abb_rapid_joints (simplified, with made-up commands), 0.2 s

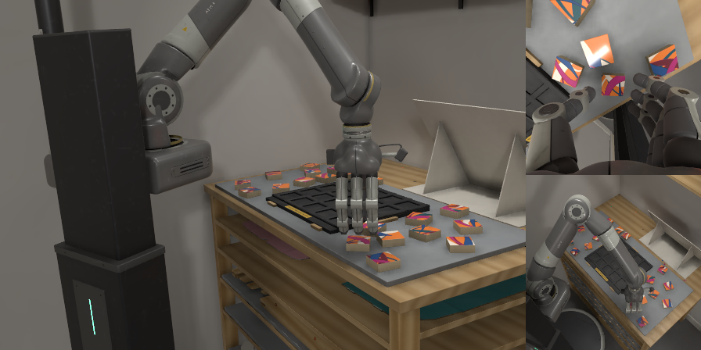R joints 18 42 -53 121 38 49 36, 258 -407 80, -2 -2 -100, -90 -44 2, 61, tips 0 -43 176, 30 41 178, 0 41 178, -30 41 178. Torso joints 827. Base. Camera -777 -997 482, 75 62 -24, 62 -78 -6
MoveAbsJ [18.5,42.0,-53.4,121.3,37.6,49.1,36.0], v10, fine, tool0;
g_MoveTo 61.3;
Set_thumb [0.0,-43.3,175.7];
Set_index [30.3,41.2,177.9];
Set_middle [0.0,41.2,177.9];
Set_ring [-30.3,41.2,177.9];
Set_torso [827.4];
Set_base [0.0,0.0,0.0];

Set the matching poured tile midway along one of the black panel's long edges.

MoveAbsJ [18.8,42.6,-52.8,121.9,38.8,48.3,36.0], v50, fine, tool0;
g_MoveTo 61.9;
Set_thumb [0.0,-43.7,175.8];
Set_index [30.3,41.6,178.0];
Set_middle [0.0,41.6,178.0];
Set_ring [-30.3,41.6,178.0];
Set_base [0.1,0.0,0.0];
